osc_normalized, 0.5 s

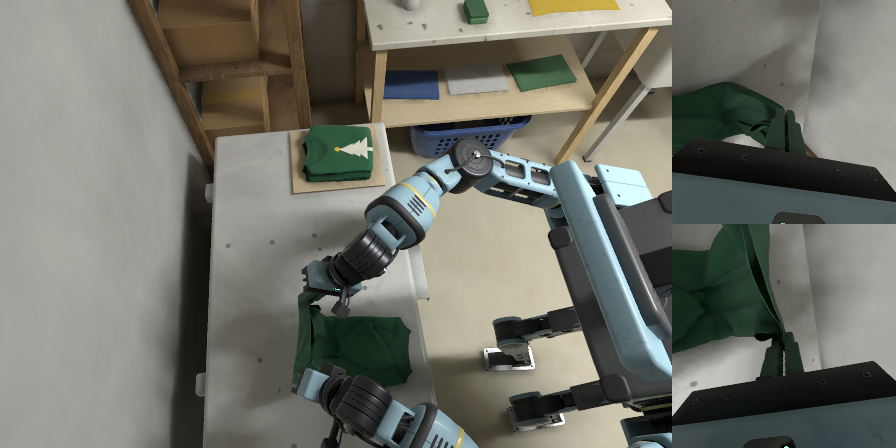R 748 -94 1012, 61 7 -79, 79 0 61, 5. L 768 71 1014, 53 -37 -76, 73 -26 63, 2. Base. Camera 691 236 1940, -2 -48 -88, -100 9 -3

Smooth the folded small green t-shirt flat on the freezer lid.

[0.058, -0.029, -0.141, -0.001, -0.088, 0.032, 0.87, 0.029, -0.037, -0.144, -0.012, -0.091, 0.031, 0.99, 0.000, 0.000, 0.000]
